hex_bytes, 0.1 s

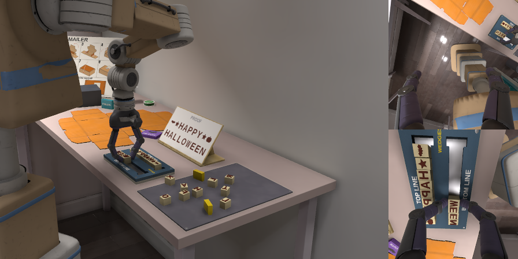R -195 487 1188, 0 100 0, -82 0 -57, 21, tips 0 -18 145, 0 19 146. L -519 147 1274, 0 100 0, 90 0 -44, 126, tips 0 75 146, 0 -74 147. Base. Camera 515, 0 32 95, 100 -1 0

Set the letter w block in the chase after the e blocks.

8048097B1800800800BDF8007CB801800829801800800800800800800000800800800800800800800800800
